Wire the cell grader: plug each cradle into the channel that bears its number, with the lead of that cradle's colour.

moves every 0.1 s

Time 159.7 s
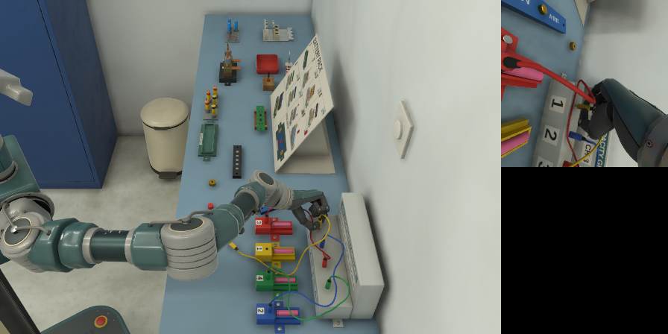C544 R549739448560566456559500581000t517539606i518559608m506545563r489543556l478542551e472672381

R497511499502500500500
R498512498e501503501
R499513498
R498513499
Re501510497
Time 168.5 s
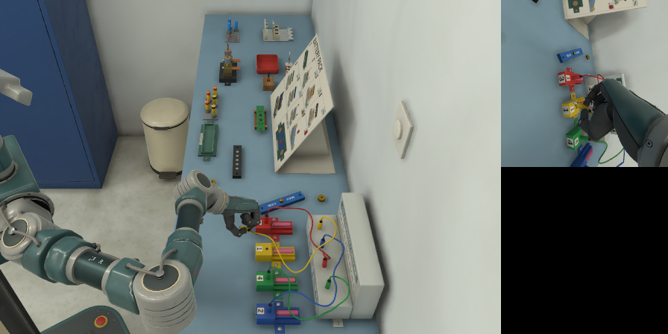C544 R501736439531590468573499568000t517537605i519557608m507545563r490542556l478541551e464674357

R519493494483501492500
R521495494483501492500
R521496494482500492500
R521497493483500492500
R519502494486501493500
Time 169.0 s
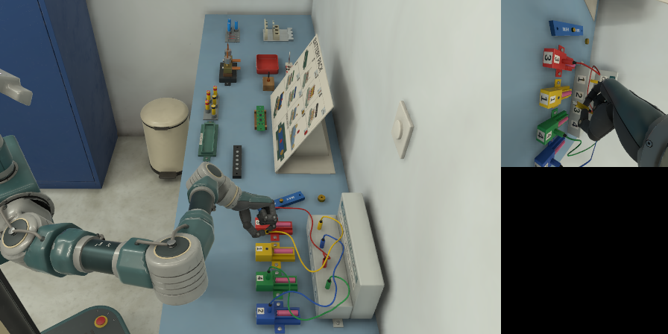C544 R514733434543567440575510565000t517537605i519557608m507545563r490542556l478541551e468670368

R516508495489501494500
R510516496493500496500
R505520497
R502519498
R501513499
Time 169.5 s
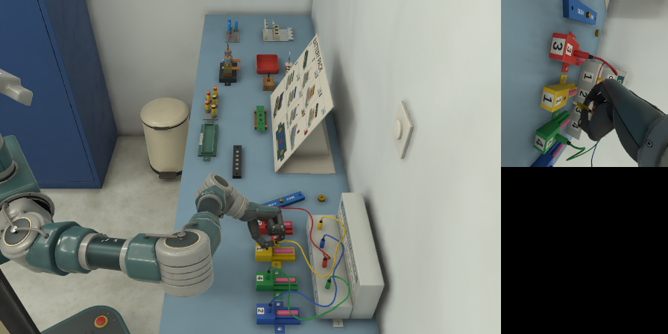C544 R519742432546560434576513564000t517537605i519557608m507545563r490542556l478541551e471673373

R500507500
hold
hold
hold
R499502500501500501500
R499504500503499502500
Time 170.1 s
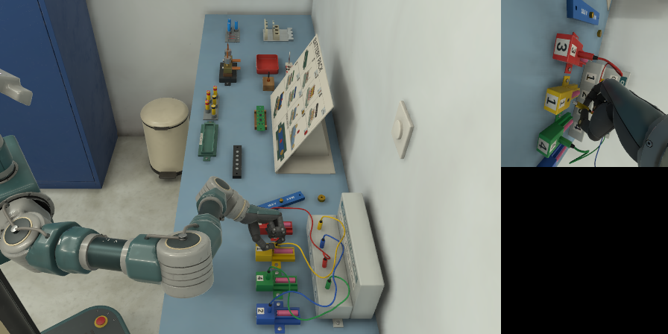C544 R519744432545561435575513564000t517537605i519557608m507545563r490542556l478541551e471674373

R498505500
R497504501
R497503502
R496503502
R495503502t505526482i507472475r500501500
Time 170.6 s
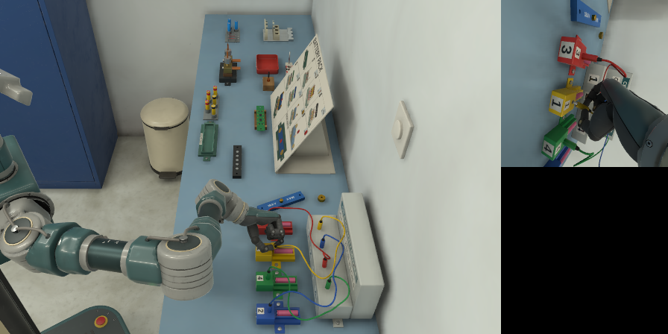C544 R518746433545563436575512565000t517538605i519557608m507545563r490542556l478541551e471675373

R495502502
R493501503502500500500
R490501505503500499500
R488500506504500498500
R487500507504499499500
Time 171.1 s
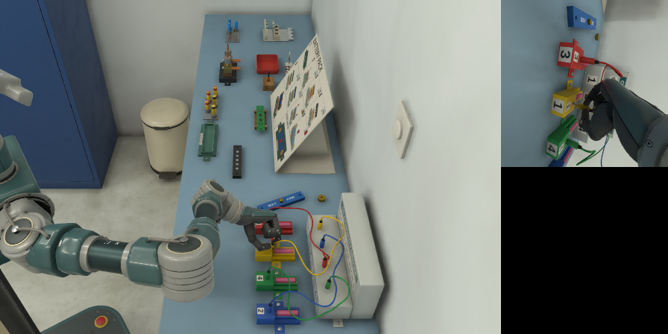C544 R516745434546565439576507565000t515538605i518558608m507545563r490543556l478541551e471675373

R489502505502499500500
Ri508471473
R495503502
hold
hold
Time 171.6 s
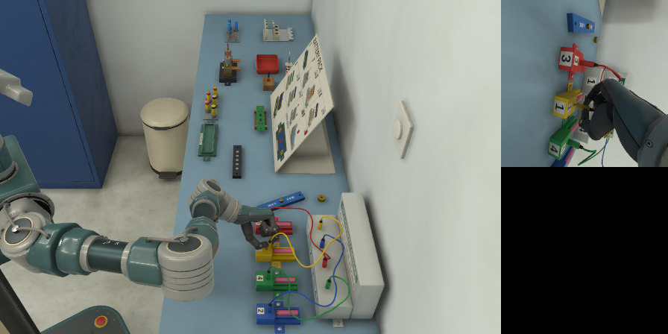C544 R515745435547565440575506566000t516539605i518559609m507545563r490543556l478541551e471675373

hold
hold
R494503501502500500500
R492505501503500499500e500501499
R492506501504499499500
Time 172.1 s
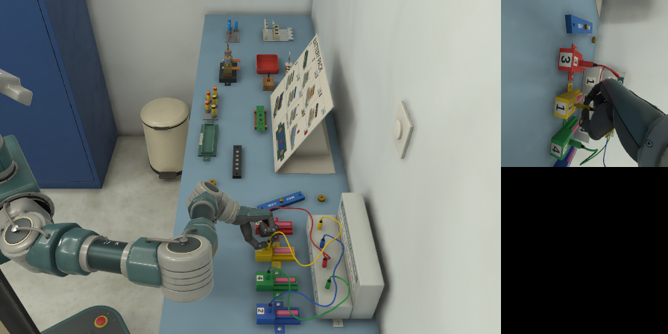C544 R514745435548566442576502565000t515539605i518560609m507545563r490543556l478541551e471675372

R493508501504499499500
R495509499t507526478i508468474
R496510498501500500500
R497511497
R498512497500500501500
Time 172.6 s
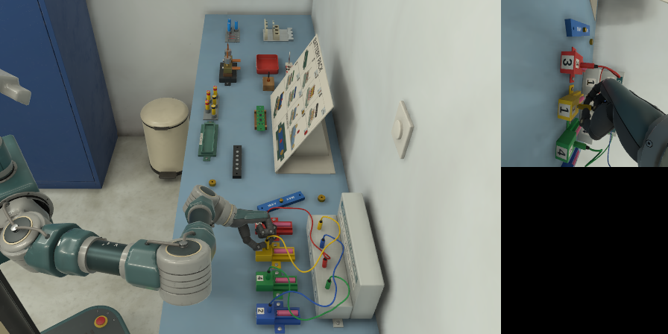C544 R513747436550567446575497566000t515540604i518561609m507545563r490543556l478541551e471677371

R498512497
R497510498
Rt507525480
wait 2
R500503499t507522483i507470477m500500501
R502499500t505511494i504482489m500499505r500498504l500499501
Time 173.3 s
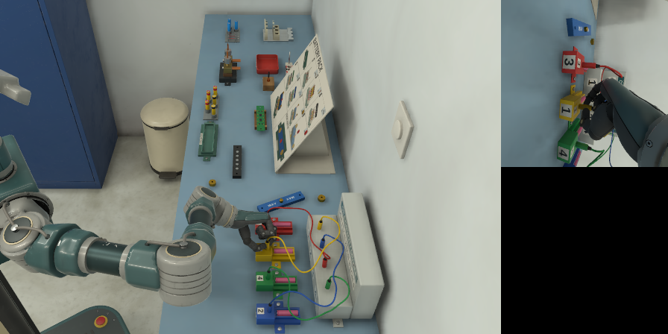C544 R514748436549568446575498566000t515540605i518560609m507545563r490543556l478541551e471677371

R502498500t503495501i500499497m500498508r500496505l501498506
Rt502489501i499507499m500500506r500498505l501498507
Rt501488502i499509500m500500503r500499503l500499506
Rt501490502i499508501m500500503r500500502l500500504
Rt500497500i500502500m499500504r500500502l500500502
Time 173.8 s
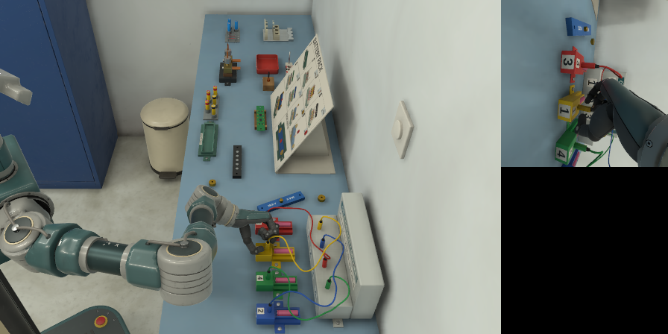C544 R514748436549568445575498566014t518526607i517567608m507543570r490540563l479539559e471677371

R499499500t500501500m499500504r500500502
R497498503m499500505r500500502
R495495505t500501500m500501506r500500502
R492487508m500501504
R489477511501500500500m500501500r500500501
